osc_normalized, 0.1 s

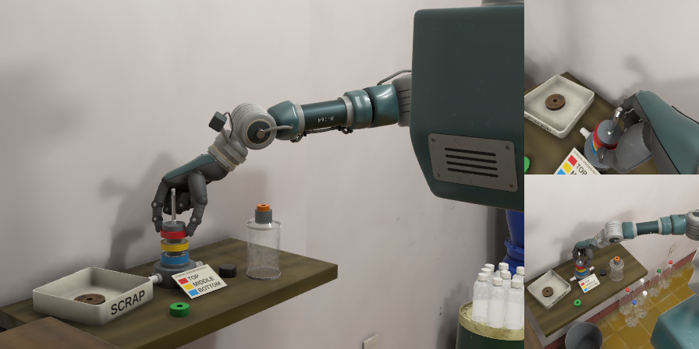R 591 91 101, -15 38 -91, 92 40 2, 27, tips 15 19 124, 15 76 125, 7 45 63, -11 43 56, -22 42 51. Base. Camera -334 798 412, 70 -69 -19, -70 -71 0

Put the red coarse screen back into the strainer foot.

[0.000, 0.000, 0.000, 0.000, 0.000, 0.000, 0.42, 0.000, 0.000, 0.000, 0.000, 0.000, 0.000, 0.000, 0.000, 0.000, 0.000, 0.000, 0.000, 0.000, 0.000, 0.000, 0.000, 0.000, 0.000]
